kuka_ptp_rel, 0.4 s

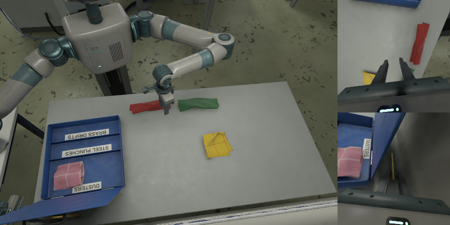R joints 70 65 -87 50 145 -63 -98, 691 -576 926, 44 60 -67, 85 -51 11, 28. L joints 99 39 -87 126 96 -93 -3, 493 147 1092, 9 0 -100, -100 0 -9, 40. Torso joints 754. Base. Camera 940 -90 2045, -39 23 -89, 45 89 4

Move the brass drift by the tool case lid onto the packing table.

R: PTP_REL {A1 -1.00, A2 -1.33, A3 0.49, A4 -0.64, A5 -0.06, A6 0.92, A7 -0.15}
